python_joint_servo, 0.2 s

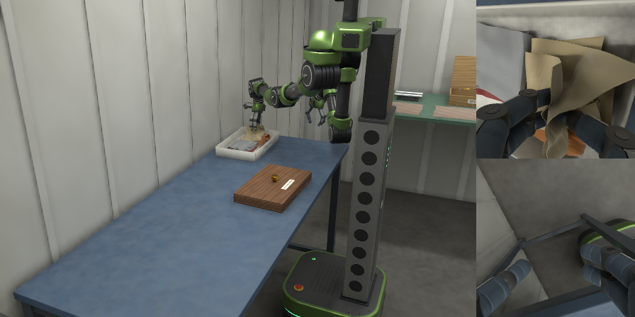R joints 63 -6 133 28 -96 145, 285 -505 922, 1 0 -100, -96 28 -1, 50, tips 0 -34 145, 12 33 147, -12 33 147. L joints -46 58 35 10 -83 137, 553 -241 930, -1 43 -90, 1 -90 -43, 0, tips 0 4 142, 12 -7 146, -12 -7 145. Torso joints 604. Base. Camera -350 1886 1690, 40 -84 -38, -91 -42 -1
right.servo_j([1.101, -0.103, 2.325, 0.496, -1.678, 2.522])
right.gripper.move(0.050)
right.move_thumb(0.000, -0.034, 0.145)
right.move_index(0.012, 0.033, 0.147)
right.move_middle(-0.012, 0.033, 0.147)
left.servo_j([-0.808, 1.014, 0.619, 0.172, -1.451, 2.384])
left.gripper.move(0.000)
left.move_thumb(0.000, 0.004, 0.142)
left.move_index(0.012, -0.007, 0.146)
left.move_middle(-0.012, -0.007, 0.145)
torso.move(0.604)
base.move(0.000, 0.000, 0.000)

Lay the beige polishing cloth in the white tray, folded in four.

right.move_thumb(0.000, -0.034, 0.146)
left.servo_j([-0.804, 1.000, 0.643, 0.166, -1.466, 2.386])
left.move_thumb(0.000, -0.009, 0.135)
left.move_index(0.012, 0.006, 0.139)
left.move_middle(-0.012, 0.005, 0.139)
